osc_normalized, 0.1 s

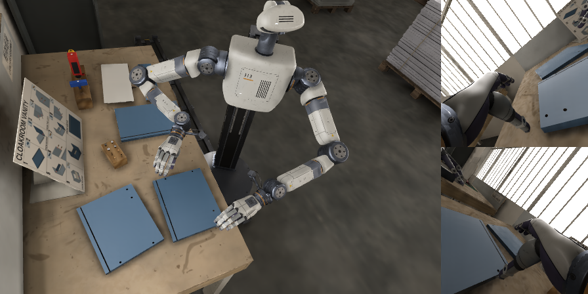R 493 -301 945, 63 -9 -77, 76 -12 64, 96, tips 15 -12 123, 21 106 124, 4 106 125, -13 107 122, -28 104 102. L 666 -39 942, 42 -49 -77, -50 58 -64, 96, tips 15 12 123, 21 -106 124, 4 -106 125, -13 -107 122, -28 -104 102. Base. Camera 1116 -169 1888, -64 6 -76, -11 98 16

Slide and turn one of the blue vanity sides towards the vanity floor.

[0.000, 0.000, 0.000, 0.000, 0.000, 0.000, -1.00, 0.000, 0.000, 0.000, 0.000, 0.000, 0.000, 0.000, 0.000, 0.000, 0.000, 0.000, 0.000, 0.000, 0.000, 0.000, 0.075, -0.128, 0.001, 0.000, 0.001, -0.062, -1.00, 0.000, 0.000, 0.000, 0.000, 0.000, 0.000, 0.000, 0.000, 0.000, 0.000, 0.000, 0.000, 0.000, 0.000, 0.000, 0.000, 0.000, 0.000]
